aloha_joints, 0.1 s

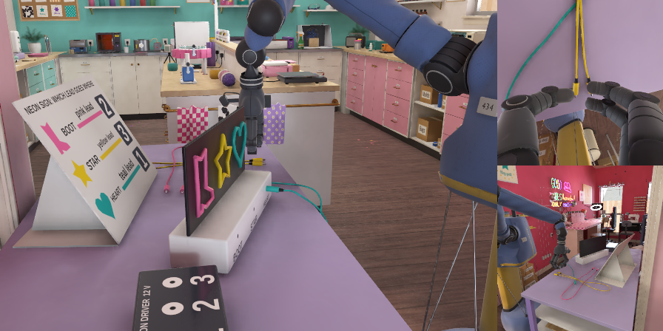R joints 143 45 -146 119 -73 24 -91, 621 -414 50, -9 -14 -99, -51 -84 17, 18, tips 0 -21 158, 15 20 160, -15 20 160. Torso joints 504. Base. Camera 1203 697 391, -43 -85 -30, -89 46 -1
[2.490, 0.792, -2.540, 2.084, -1.271, 0.415, -1.583, 0.12, 0.000, -0.021, 0.158, 0.015, 0.020, 0.160, -0.015, 0.020, 0.160, 0.504, 0.000, 0.000, 0.000]

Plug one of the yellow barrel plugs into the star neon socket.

[2.467, 0.800, -2.547, 2.089, -1.263, 0.383, -1.588, 0.12, 0.000, -0.021, 0.158, 0.015, 0.021, 0.160, -0.015, 0.020, 0.160, 0.504, 0.000, 0.000, 0.000]
